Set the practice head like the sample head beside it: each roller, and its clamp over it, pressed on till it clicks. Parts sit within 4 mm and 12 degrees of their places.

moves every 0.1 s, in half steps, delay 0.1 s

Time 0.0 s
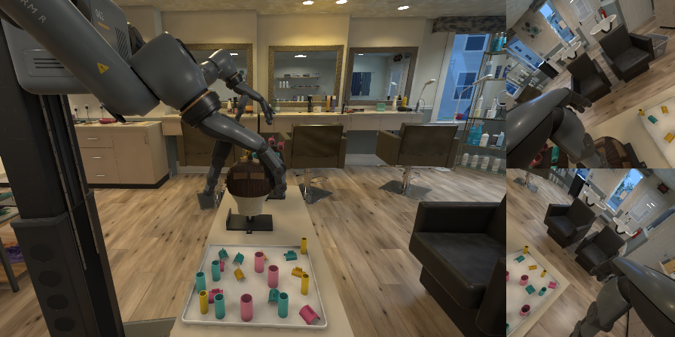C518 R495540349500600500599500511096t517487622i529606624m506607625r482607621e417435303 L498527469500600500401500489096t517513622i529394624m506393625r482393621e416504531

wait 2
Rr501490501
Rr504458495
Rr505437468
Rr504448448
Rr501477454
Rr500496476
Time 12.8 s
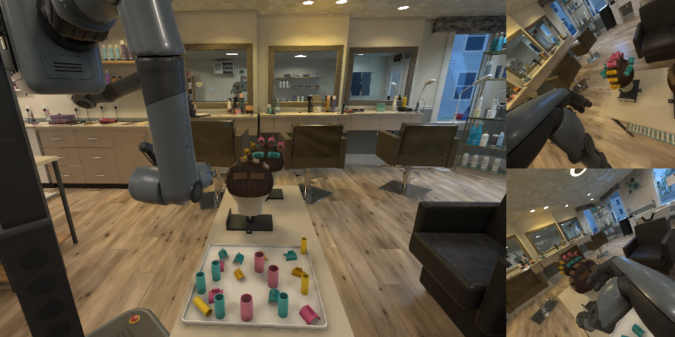C518 R458558419463542583588489545049t517514623i527579624m506579625r487540567e458460350 L414527543500600500433500425096t517513622i529394623m506393625r482393621e312504533

B534502557
R496498498 B528502545
B521501533
R498500491 B513501520
L501496492
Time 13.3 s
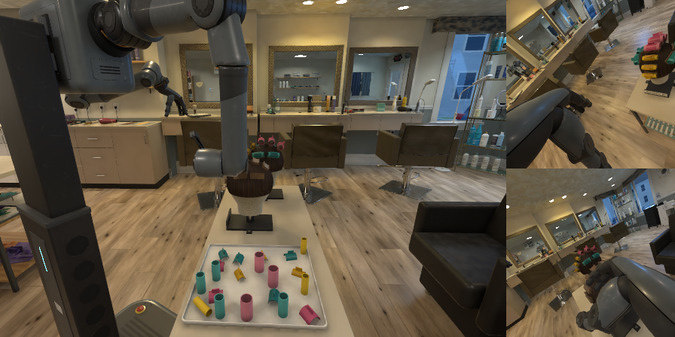C518 R466558452448542574578489561049t517514623i527579624m506579625r487540567e482460387 L400527565500600499448499414096t517513622i529394623m506393625r482393621e301504536

R498498491
hold
hold
hold
hold
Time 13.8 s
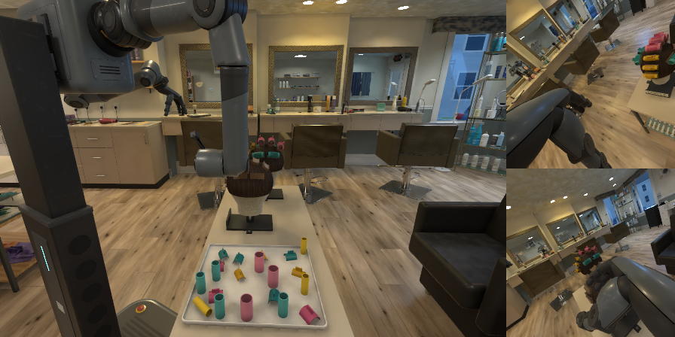C518 R466558451448542574578489561049t517514623i527579624m506579625r487540567e483460389 L401527564500600500448500414096t517513622i529394623m506393625r482393621e301504537

hold
R499500498
hold
hold
hold
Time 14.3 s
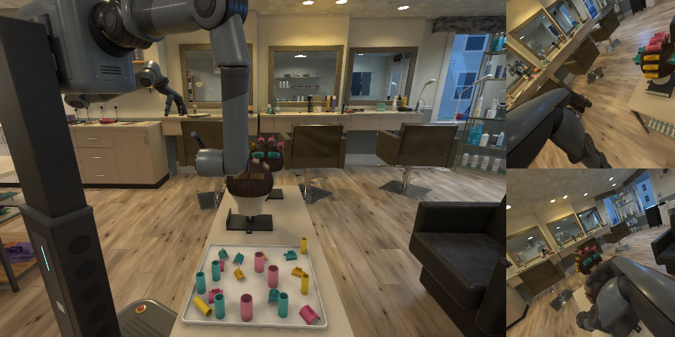C518 R466558452448542574578489561049t517514623i527579624m506579625r487540567e483460390 L400527565500600500449500414096t517513622i529394623m506393625r482393621e301504537

R501508502e500508500 L501510502e500508500
R501522502e500522500 L501522502e500522500
R500534500e500534500 L500534500e500534500
R500544500e500544500 L499544498e499540498
R500550500e500550500 L499550498e498544497
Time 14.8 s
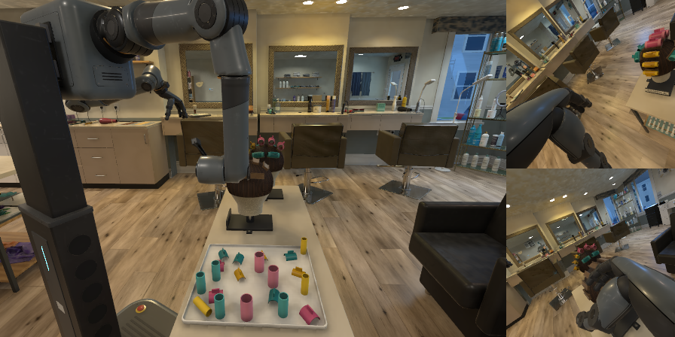C518 R467564452448542574578489561049t517514623i527579624m506579625r487540567e483464390 L401533565500600500449500414096t517513622i529394623m506393625r482393621e301509537

R500548500e500550500 L500548500e499544498
R500542500e500542500 L501542502e500542500
R500540500e500540500 L500540503e500540500
R500538500e500538500 L500536500e500540500
R500536500e500536500 L499536498e500540500
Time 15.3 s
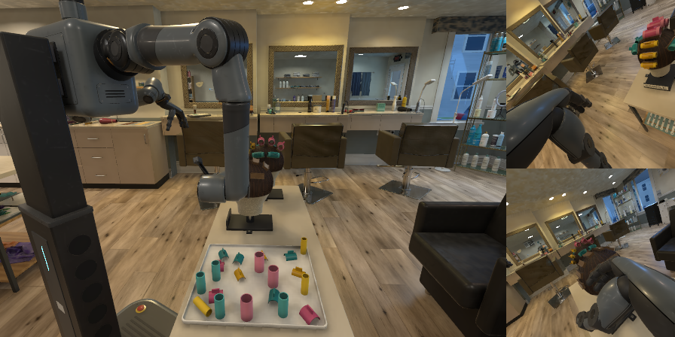C518 R467578452448542574578489561049t517514623i527579624m506579625r487540567e483479390 L400547565500600500449500414096t517513622i529394623m506393625r482393621e301523536

R499538498e500538500 L500538500e500540500
R500540500e500540500 L500540500e500540500
R500540500e500540500 L500540500e500540500
R500538500e500538500 L500538500e500540500
R500530500e500532500 L500530500e501536502
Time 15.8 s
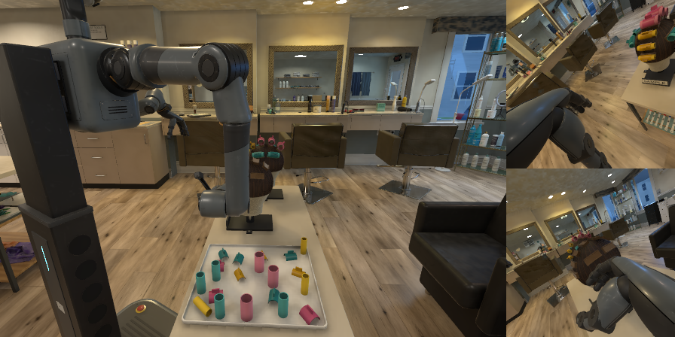C518 R466587452448542574578489561049t517514623i527579624m506579625r487540567e483488390 L400557565500600500449500414096t517513622i529394623m506393625r482393621e301532536

R500520500e500520500 L500520500e502530506
hold
hold
hold
hold
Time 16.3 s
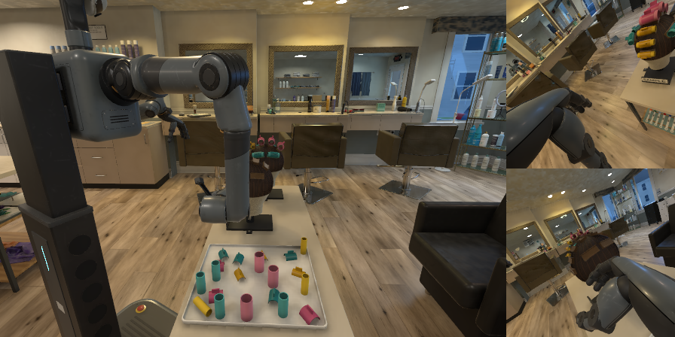C518 R467591452448542574578489561049t517514623i527579624m506579625r487540567e483493390 L401560565500600500449500414096t517513622i529394623m506393625r482393621e301538537

hold
R518506494498508501500
R540510487498516504500
R561514481498524504500
R575520480495532504500
R585524480495536504500
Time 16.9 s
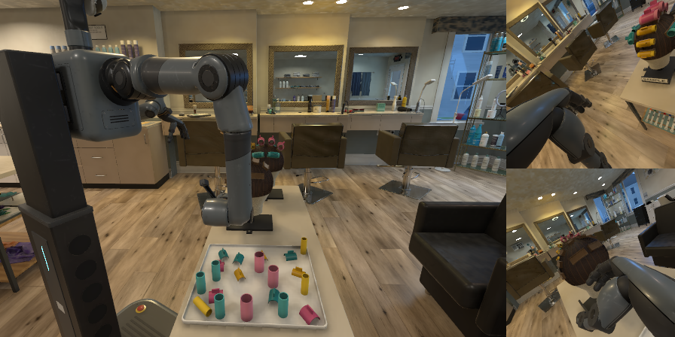C518 R477593449458542580586492550049t517514623i527579624m506579625r487540567e483494389 L400560565500600500449500414096t517513622i529394623m506393625r482393621e301538537

R593526480495536504500
R595528480497538502500
R593530480497538502500
R592530475496538501500
R588528470496538501500
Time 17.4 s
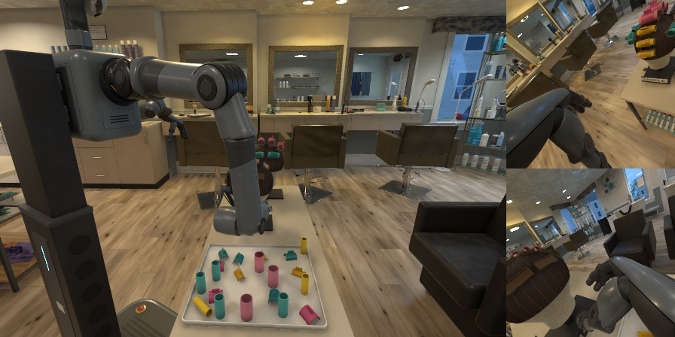C518 R504601444486544589598496518049t517514623i527579624m506579625r487540567e482500388 L401560565500600500449500414096t517513622i529394623m506393625r482393621e301538537

R585530466496538501500
R579532462498538501500
R578534458498540501500
R576538457497538502500
R571544461495536504500
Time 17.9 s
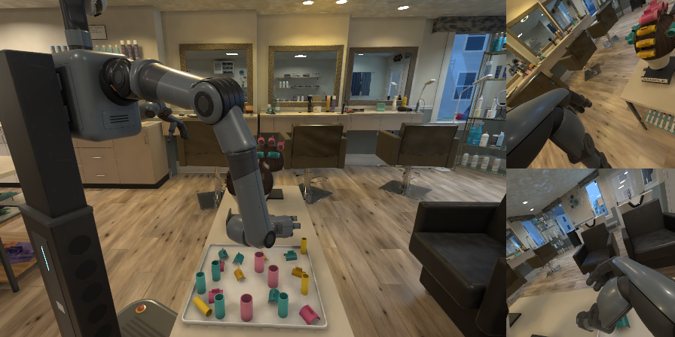C518 R528609434517546587598498482049t517514623i527579624m506579625r487540567e480509387 L401560565500600500449500414096t517513622i529394623m506393625r482393621e301538537

R563548470494534505500
R546546488494524505500e497540515
R528540501495514504500e499538518
R514524505498508501500
hold
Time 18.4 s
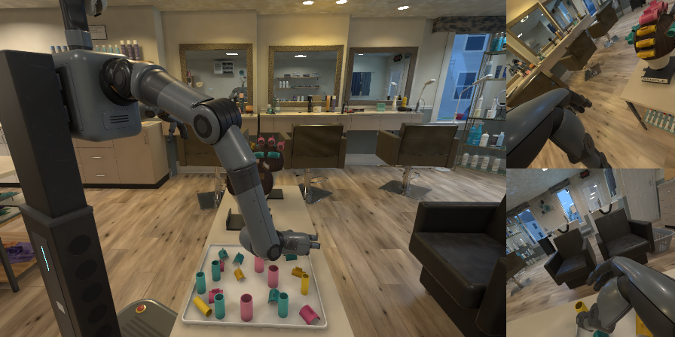C518 R542620429533549580592500462049t517514623i527579624m506579625r487540567e478518390 L401560565500600500449500414096t517513622i529394623m506393625r482393621e301538537

R498500501
hold
R501504504t500504500i500497500m500497500
R505518519t500506500i500495500m500495500
R507532532m500495500
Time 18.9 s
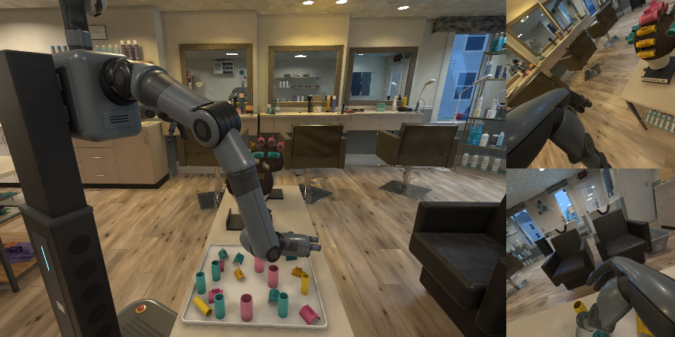C518 R542622430534550580592500460046t517516623i526578624m506578625r487540567e478521391 L401560565500600500449500414096t517513622i529394623m506393625r482393621e301538537

R509534531t500504500i500495500m500495500
R508532524t500504500i500496500m500495500
R504522515i500496500m500495500
R502512506t500503500i500496500m500495500
Rt500504500i500496500m500495500
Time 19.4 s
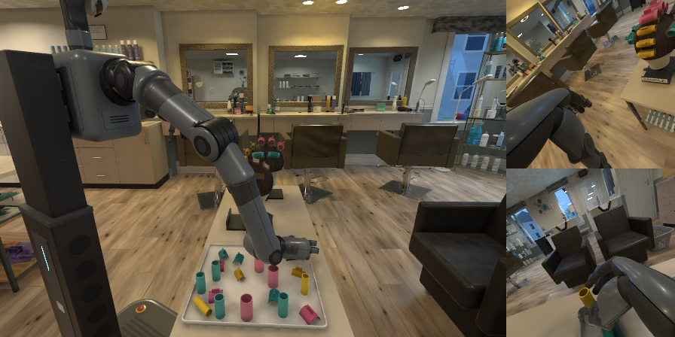C518 R544630436534550580592500460032t517522623i526571624m506570625r487540567e476529396 L401560565500600500449500414096t517513622i529394623m506393625r482393621e301538537

Ri500496500m500495500
Rt500504500i500496500m500495500
Rt500504500i500496500m500495500
Rt500504500i500496500m500495500
Rt500504500i500496500m500495500
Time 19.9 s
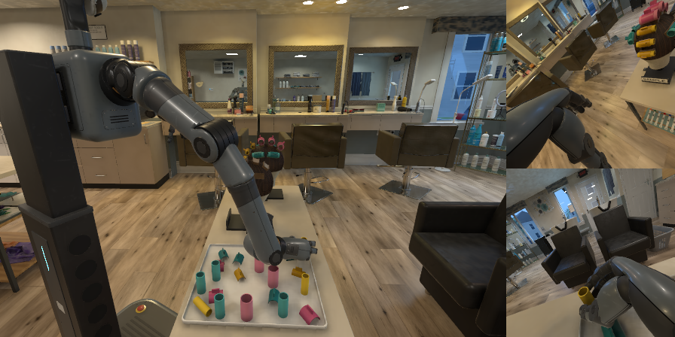C518 R544630436534550580592500460021t517527623i525565624m506563625r487540567e476529396 L401560565500600500449500414096t517513622i529394623m506393625r482393621e301538537

Rt500499500i500496500m500499500
R500496500i500495500
R500478500t501507498i500498499m500496498
R500458500501500502500t502522493i499493497m500489495r500500498
R502448499506504511500t504533488i499488495m500485493r500500497
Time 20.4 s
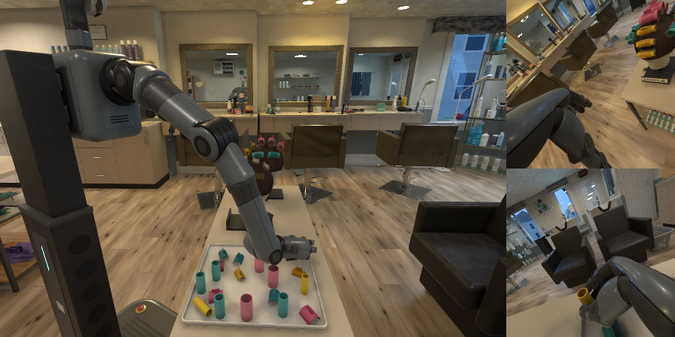C518 R544628436534550580592500460018t517527624i525561625m506560625r487540567e477527395 L401560565500600500449500414096t517513622i529394623m506393625r482393621e301538537

R503448500511508522500t504534486i499484494m500483492
R507448502515510526500r500500497
R509448506517512529500r500500497
R509448506520514530500m500483491
R510446507519514528500r500500497
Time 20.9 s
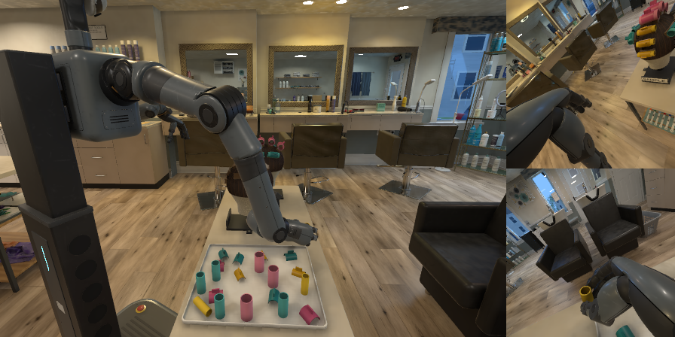C518 R545614437531548582586522454013t517531623i525562624m506559625r487540562e482508391 L401560565500600500449500414096t517513622i529394623m506393625r482393621e301538537

R509442508521514527500
R508440511521516527500
R509436516522518526500r500501498
R510432520523518523500
R508428524523518523500
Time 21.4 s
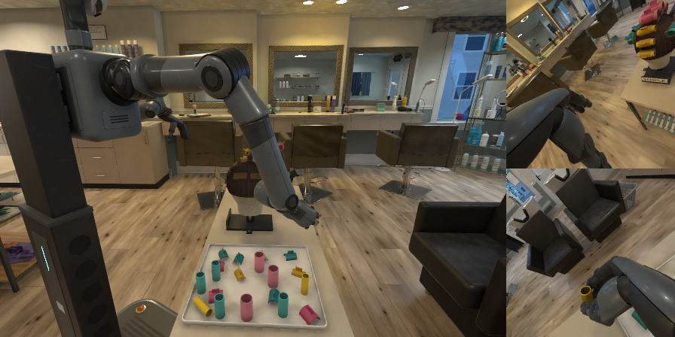C518 R548597440533539586568553450013t517531623i525562624m506559625r487540559e484489391 L401560565500600500449500414096t517513622i529394623m506393625r482393621e301538537

R505428529523520523500r500501499
R501428534523520523500
R499430538523520523500
R493432543521522521500
R488436547521522521500
